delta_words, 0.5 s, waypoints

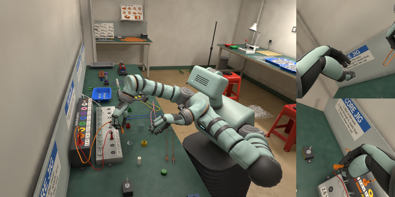R -96 517 735, 7 100 -6, -71 1 -70, 6, tips 13 28 104, 20 47 106, 5 46 105. L 46 449 622, -67 73 -13, 60 64 49, 21, tips 13 -22 105, 20 -56 105, 5 -56 106. Base. Camera 747, 2 45 89, 100 -5 0

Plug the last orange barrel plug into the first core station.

R left 38 down 59 away 44 tipaway 10 ccw 20 tipleft 21 close 6t500511497i499494497m500495497 L right 23 down 26 near 36 tipaway 2 cw 4 tipright 19t499500500i500499500m500500500 B500500500
